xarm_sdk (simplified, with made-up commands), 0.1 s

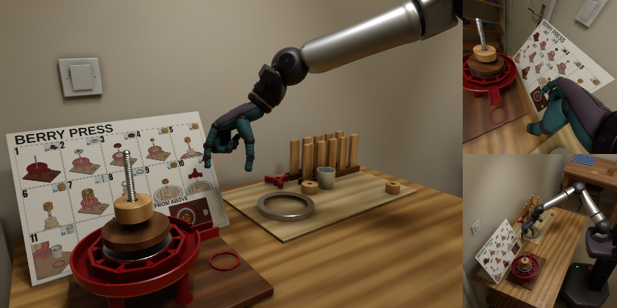R 630 47 185, -11 27 -96, 90 43 2, 50, tips 15 2 125, 15 91 126, 6 43 74, -10 41 66, -21 39 59. Base. Camera 187 526 402, 64 -71 -29, -75 -66 -3
arm.set_servo_cartesian([630.0, 47.2, 184.8, 178.9, -16.9, 115.8])
arm.set_gripper_position(439)
arm.move_thumb(14.7, 2.4, 124.5)
arm.move_index(15.0, 90.5, 125.8)
arm.move_middle(6.0, 43.4, 74.2)
arm.move_ring(-9.9, 40.9, 65.5)
arm.move_little(-21.2, 39.5, 59.3)
base.move(0.0, 0.0, 0.0)

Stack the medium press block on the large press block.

arm.set_servo_cartesian([628.0, -18.5, 173.0, 179.3, -12.4, 117.5])
arm.set_gripper_position(441)
arm.move_thumb(14.7, 2.1, 124.5)
arm.move_index(15.0, 90.9, 125.8)
arm.move_middle(6.0, 43.4, 74.1)
arm.move_ring(-9.9, 39.9, 65.8)
arm.move_little(-20.9, 39.5, 59.5)
base.move(-0.1, -0.1, 0.0)
